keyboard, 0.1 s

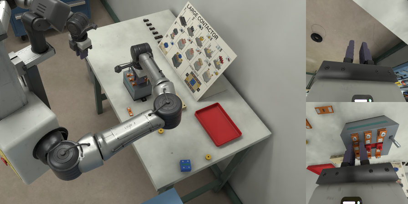R 32 1074 909, 0 100 0, -47 0 88, 15. L -235 1013 989, 0 100 0, 74 0 -67, 18. Base. Camera 1188, 7 81 59, 100 -9 0

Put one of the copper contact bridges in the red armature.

R> f1 x8
